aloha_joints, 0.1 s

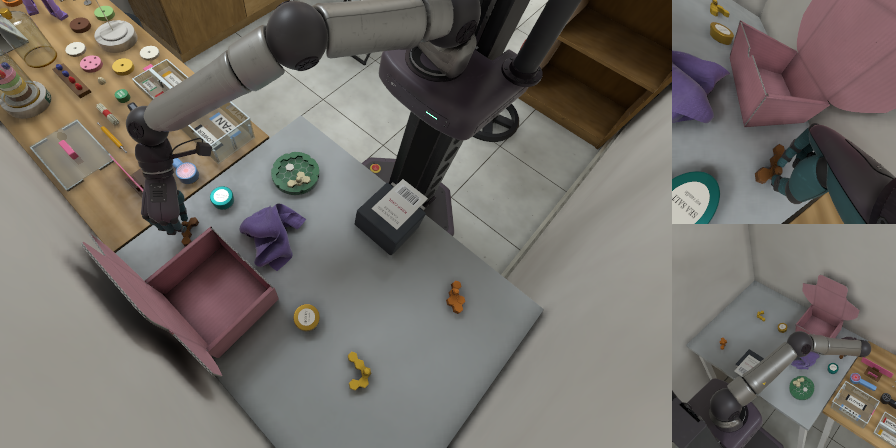R joints 13 78 -26 47 72 63 -105, 710 -147 29, 0 0 -100, 64 77 0, 5, tips 15 30 125, 16 57 126, 6 43 74, -10 41 66, -21 39 60. Torso joints 723. Base. Camera 723 353 823, -32 -30 -90, -74 67 4
[0.220, 1.359, -0.448, 0.817, 1.252, 1.098, -1.835, 0.05, 0.015, 0.030, 0.125, 0.016, 0.057, 0.126, 0.006, 0.043, 0.074, -0.010, 0.041, 0.066, -0.021, 0.039, 0.060, 0.723, 0.000, 0.000, 0.000]

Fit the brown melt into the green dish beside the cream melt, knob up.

[0.220, 1.362, -0.449, 0.817, 1.251, 1.097, -1.834, 0.00, 0.016, 0.044, 0.120, 0.017, 0.047, 0.121, 0.007, 0.043, 0.071, -0.010, 0.041, 0.063, -0.020, 0.039, 0.057, 0.723, 0.000, 0.000, 0.000]
